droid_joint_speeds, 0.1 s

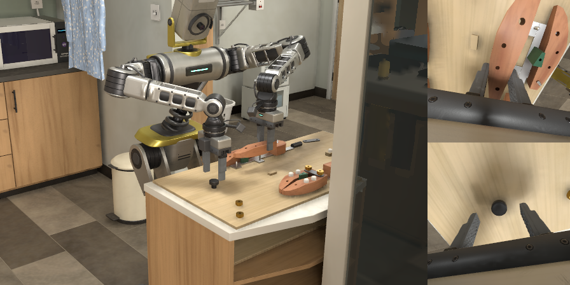R joints 102 43 -110 91 -81 78 -41, 491 -225 60, 0 0 -100, 100 -6 0, 70. L joints 107 11 -110 84 -72 76 -21, 462 10 88, 0 0 -100, -100 -2 0, 32. Torso joints 376. Base. Camera 1745 -1204 712, -74 58 -33, 61 79 1

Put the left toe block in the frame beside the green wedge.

[0.01, 0.00, 0.00, 0.01, 0.00, 0.00, 0.01, 0.36, 0.11, 0.12, -0.02, 0.47, -0.03, -0.09, 0.51, 1.00, 0.000, 0.000, 0.000, 0.00]
